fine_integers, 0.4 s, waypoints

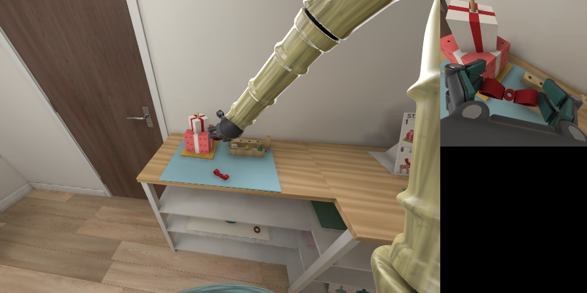R 775 -108 169, 82 2 -57, 2 -100 1, 104. Camera 137 -12 544, 81 -11 -58, -13 -99 0
77463,-10849,16947,-27814,-368,-14467,10395

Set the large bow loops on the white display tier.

85518,-2659,25928,-26180,-4570,-13647,9898
